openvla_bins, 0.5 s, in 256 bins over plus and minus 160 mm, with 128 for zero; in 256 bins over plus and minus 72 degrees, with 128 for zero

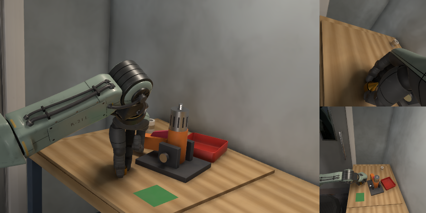R -90 139 987, -8 96 29, 4 -28 96, 20, tips 19 34 149, 31 73 150, 8 73 150, -14 51 67. Camera 450, 8 -96 -29

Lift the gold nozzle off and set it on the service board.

128 128 128 128 128 128 86 129 120 128 127 139 128 128 138 128 128 128 132
